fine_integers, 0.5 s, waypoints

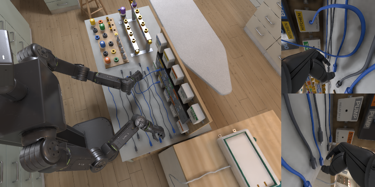R 543 -248 26, 2 -74 -67, 100 4 0, 12, tips 13 22 104, 13 57 105, 5 37 62, -8 34 56, -18 33 50. L 540 223 26, 2 74 -67, -100 3 1, 12, tips 13 -22 104, 13 -57 106, 5 -37 62, -8 -34 55, -18 -33 50. Base. Camera 381 -347 1046, 13 38 -92, 95 -31 0
54289,-24816,2629,16912,17549,-7548,1192,1260,2219,10439,1275,5666,10505,547,3677,6224,-837,3415,5578,-1752,3314,5009,54033,22257,2626,-16986,17499,7629,1171,1263,-2231,10425,1281,-5662,10557,537,-3661,6219,-809,-3396,5538,-1775,-3268,4988,0,0,0

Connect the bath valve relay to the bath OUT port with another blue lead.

54277,-24791,959,17075,17345,-7582,1161,1276,2225,10440,1267,5635,10499,566,3621,6192,-840,3415,5573,-1725,3316,5025,54001,22273,926,-17114,17297,7727,1178,1275,-2219,10427,1217,-5704,10530,510,-3696,6276,-814,-3426,5525,-1754,-3263,5049,6,-2,0
